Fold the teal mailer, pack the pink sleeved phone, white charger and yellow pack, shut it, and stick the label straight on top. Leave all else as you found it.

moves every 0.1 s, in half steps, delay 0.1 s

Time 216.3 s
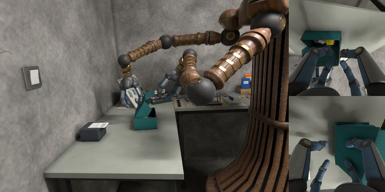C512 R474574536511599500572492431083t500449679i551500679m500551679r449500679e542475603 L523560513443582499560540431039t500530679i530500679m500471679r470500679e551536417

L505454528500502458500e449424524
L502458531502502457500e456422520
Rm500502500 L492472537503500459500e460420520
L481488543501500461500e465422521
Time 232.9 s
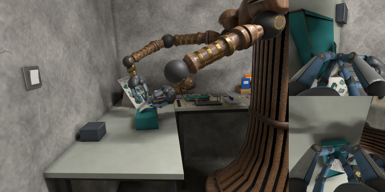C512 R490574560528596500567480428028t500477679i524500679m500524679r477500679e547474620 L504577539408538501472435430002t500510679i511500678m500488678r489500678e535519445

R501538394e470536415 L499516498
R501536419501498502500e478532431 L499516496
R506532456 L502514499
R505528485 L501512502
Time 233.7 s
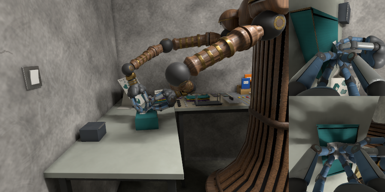C512 R490586539528596500567480429026t500477679i521499678m499522678r476500679e543482606 L504582539408538501472435430002t500510678i512499678m500488678r489500678e536522446

R506518500t500498501i504501502m501504502 Lt500489493
Ri505502503 Lt500491494i489502494m500510494r513500492
Rt500496502i506502503m501506503r498499501 Lt500497498i496501498m500503498r504500497
L496496499t500501500i501500500m500499500r499500500
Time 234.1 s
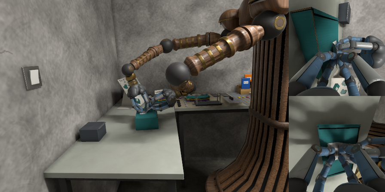C512 R490587539528596500567481429022t500479677i521499677m500521677r478501678e543483605 L504582539408539501472435430002t500510678i511499678m500488677r489500678e536522446

Rt500495503i507502504m501507504r497498502 Lt500501500m500499500r499500500
R508516499499500498500t500494504i507502504 Lt500501500i502501500m500498500r499500500
Ri508501503m501507503r496497502 Lt500502500i502501500m500498500r498499500
Rt500492504i507501503 Lt500506499i506502500m500495500r494499499
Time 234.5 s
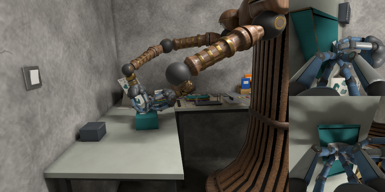C512 R490587539528596500567481428024t500480677i522500679m500523679r478502678e543483605 L504582539408539501472435430008t500513679i514498678m501486678r487500679e535522446

Ri507501503r495497502 Lt500509499i509502500m500494500r491499499
Rt500491504r495496502 Lt500508500i510503502m499494501r492500500
Rt500490504 L497498497500500500500t500503500i510505502m499495501r494500500
Rt500489505i503500501m500498500r494496503 L499498496t500500501i509506503r497500501
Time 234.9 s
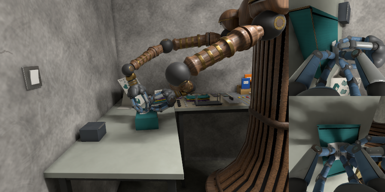C512 R490587539527596500567481429028t500480677i526501680m501527680r478501678e543483605 L503582539408539501472435430022t500521678i519497676m501480678r479500678e535522446

Ri501500500m499496498r494496503 Lt500499500i509506503r498500501
R507516502t500489505i500500499 Lm500501500
Rt500488506i499500499 L499496498t500499500i503503502
Ri498500499r493497504 Li495498500r499500501
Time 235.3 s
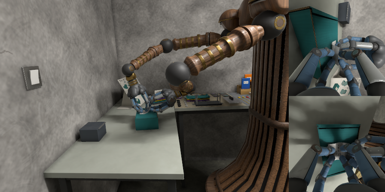C512 R490586539527596500567481429027t500479677i527500680m500525679r478500678e543483605 L503582539408539501472435430024t500521679i527502679m500477679r478500678e535522446

Rt500487506 Li494498499m500501500
Ri498501499 L502498499i495498499r500500501
Ri498501499 L506498500r500500501
Rt500486506i498501499r492497504 L513500500r500500501
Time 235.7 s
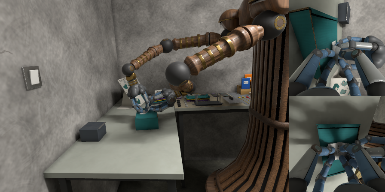C512 R490586539527596500567481429027t500478678i526500680m500524679r478500678e543483606 L503582539408539501472435430022t500521679i522500679m500479679r478500679e535521446

L519500500r501500500
Ri499499500 L521500499
Rt500485506r491498504 L523500500
L525498500
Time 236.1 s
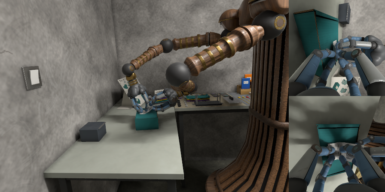C512 R490586539527596500567481429027t500478678i524501679m500524679r478499679e543483606 L507582539408539501472435430022t500521679i521500679m500479679r478500679e536523446

L533496497
Rt500485506r490499504 L536492488
Rt500484506 L526484453e498486465
L513476415e497466425
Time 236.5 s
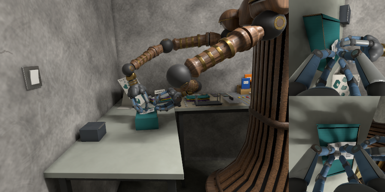C512 R490586539527596500567481429027t500478678i524500679m500524679r478499679e543483606 L515580537408539502471435430022t500521679i521500679m500479679r479500679e536523444

Rr489499504 L505474392e501456400
L500474386
Rr489500504 L498474384
Rr489500504 L499476392
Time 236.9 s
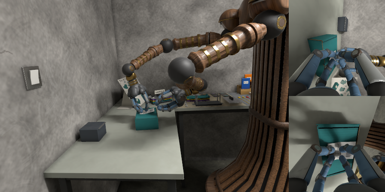C512 R490586539527596500567481429028t500477678i524500679m500524679r477499678e543483606 L515575513408539502471435430022t500521679i521500679m500479679r479500679e538512421

Rt500485506r488500504 L500484434
L501494478
Rr489501504
hold
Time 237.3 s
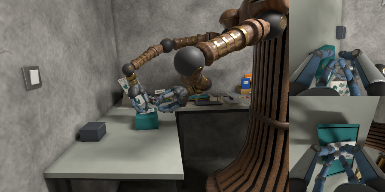C512 R490586538527596500567481429028t500477678i524500679m500524679r476499678e543483606 L515572501408539502471435430022t500521679i521500679m500479679r479500679e540508412

hold
hold
L501500502
Rr489501505 L499500504
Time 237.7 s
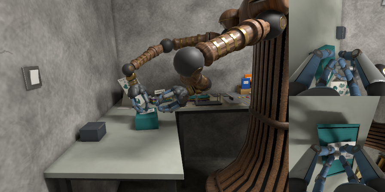C512 R490586539527596500567481429028t500477678i524500679m500524679r476499678e543483606 L515572501408539501472435430022t500521679i521500679m500479679r479500679e540508412

hold
Rt500486506
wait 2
R510508503500500500500t500479506i506500500m500505500r482501505
R514498504499498503500t500472505i511500500m500510500r475502504
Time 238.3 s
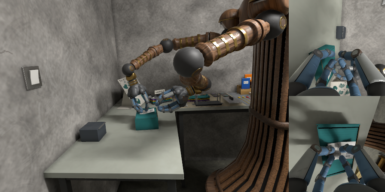C512 R490586538527596500567481429028t500477678i524500679m500524679r476499678e543482606 L515572501408539501472435430022t500521679i521500679m500479679r479500679e540508413

R513490506499498504500t500473504r475502503e502486512
R513486506501500508500t500479502r481501501e503478516 Le497494499
R514486504499500515500t500489500m500503500r491500500e507476525
R513488502499500522500t500506498r507499498e511470532
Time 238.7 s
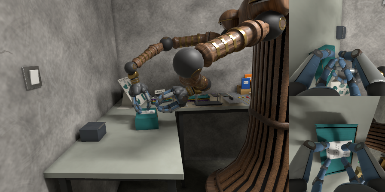C512 R492584539522597501569485429063t500451682i534500679m500533679r452501682e544478609 L515572501408539501471435430022t500521679i521500679m500479679r479500679e540508413

R510498503500500523500t500515498r514499498e509478526
R504508501499500522500t500515498r513499498e506490517
R501516502500500517500r508499499e503498509
R501520502500500511500e501506504
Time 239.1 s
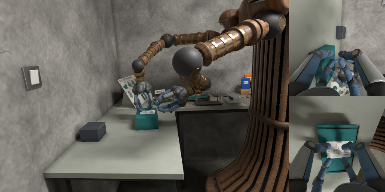C512 R493584539506600500570496429054t500462680i535500679m500535679r461500680e546472616 L515572502408539501472435430022t500521679i521500679m500479679r479500679e540508413

R500520500e499512498
R503520501499500503500
R504518501
R505518502
